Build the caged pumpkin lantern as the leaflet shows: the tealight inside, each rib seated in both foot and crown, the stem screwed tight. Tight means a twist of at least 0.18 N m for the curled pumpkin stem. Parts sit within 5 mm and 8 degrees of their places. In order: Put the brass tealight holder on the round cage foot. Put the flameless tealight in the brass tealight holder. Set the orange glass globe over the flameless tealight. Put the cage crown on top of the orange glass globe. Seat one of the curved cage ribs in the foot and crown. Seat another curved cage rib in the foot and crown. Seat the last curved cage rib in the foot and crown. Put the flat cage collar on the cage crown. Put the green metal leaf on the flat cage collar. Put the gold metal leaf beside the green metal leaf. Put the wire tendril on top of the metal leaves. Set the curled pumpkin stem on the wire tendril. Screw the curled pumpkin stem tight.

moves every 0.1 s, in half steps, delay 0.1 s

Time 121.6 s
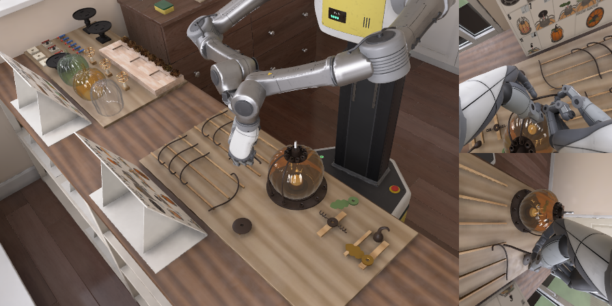C543 R485735507462575446592529475000t518543622i519558624m507548569r489546562e461697622 L492730497527582551551443564005t517464622i518434624m507454579r489457571e579647484

Rt498505498
Rt498505498
Rt498505498
Rt498505498
Rt498505498 Lt500502500i500499500
Rt498505498 Lt499505500i499496500
Rt498505498 Lt499508500i499492500
Rt498505498 Lt499510500i499490500
Rt498505498 Lt499510500i499491500
Rt498505498
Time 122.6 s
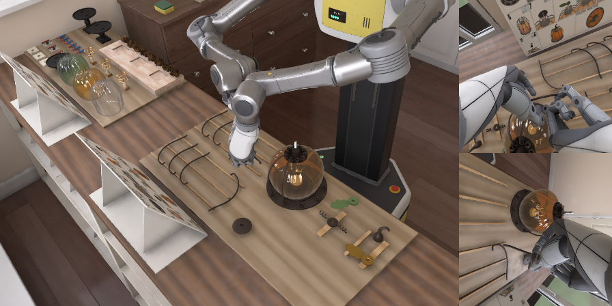C543 R485735507462575446592529475000t518543622i519558624m507548569r489546562e461697622 L492730497527582551551443564016t516472622i517426624m506453580r489457571e579647484

Rt498505498
Rt498505498
Rt498505498 L503496500
Rt498505498 L500492497
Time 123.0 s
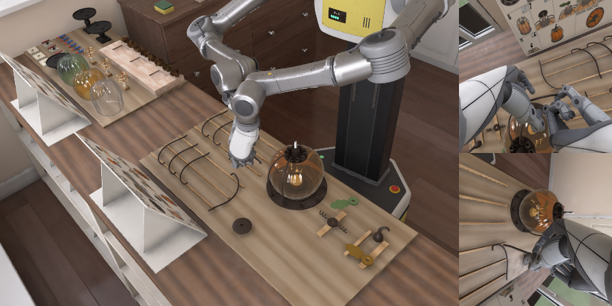C543 R485735507462575446592529475000t518543622i519558624m507548569r489546562e461697622 L492730497527582551551443564025t515478622i517421624m506453580r489457571e579647484

Rt498505498 L499484493
Rt498505498 L497474487
Rt498505498 L493466482
Rt498505498 L492468481
